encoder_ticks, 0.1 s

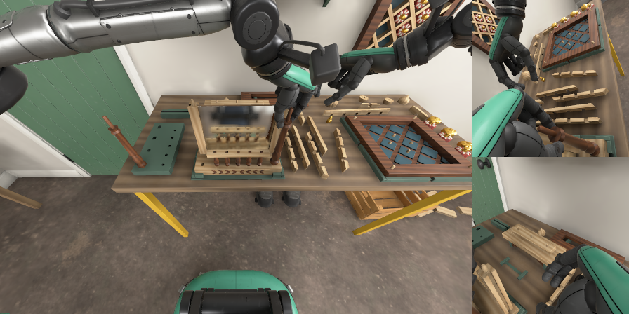R joints 79 68 -50 98 -72 66 -164, 552 -221 210, -19 53 -82, 94 35 0, 28, tips 14 25 124, 24 68 125, 6 68 125, -10 40 66, -22 39 59. L joints 116 22 -88 104 84 -60 27, 468 -114 198, 5 0 -100, -51 86 -3, 7, tips 15 -30 124, 16 -60 125, 7 -45 62, -10 -42 56, -22 -42 50. Torso joints 168. Base. Head 0 38. Camera 181 0 423, 63 0 -78, 0 -100 0
2946,2817,1481,3162,1234,2802,185,28,14,25,124,24,68,125,6,68,125,-10,40,66,-22,39,59,3364,2301,1052,3234,3008,1366,2356,7,15,-30,124,16,-60,125,7,-45,62,-10,-42,56,-22,-42,50,168,0,0,2048,2048,2484

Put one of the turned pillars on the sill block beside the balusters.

2946,2817,1481,3161,1234,2802,184,29,15,24,124,24,69,125,6,68,125,-10,40,66,-22,39,59,3358,2301,1048,3237,3000,1371,2358,0,17,-45,120,19,-46,120,7,-45,62,-10,-42,56,-22,-42,50,168,0,0,2048,2050,2483
